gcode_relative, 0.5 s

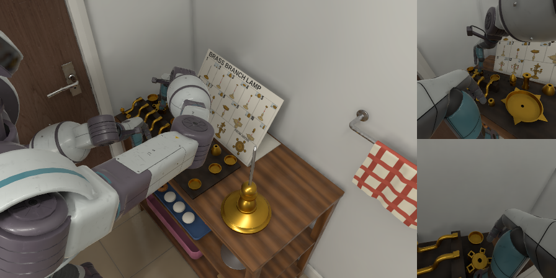R 687 419 79, -26 22 -94, 59 80 3, 45, tips 22 13 153, 22 102 154, 9 55 93. L 467 200 126, 27 -22 -94, -65 -76 -1, 42, tips 22 -15 153, 21 -100 154, 8 -55 93. Base. Camera 61 -608 1117, 44 51 -74, 76 -65 0

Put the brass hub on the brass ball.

T1 G91 G1 X-4.0 Y4.1 Z-32.1 A0.0 B0.0 C0.0 S43.8
T2 G91 G1 X0.0 Y0.0 Z0.0 A0.0 B0.0 C0.0 S41.4
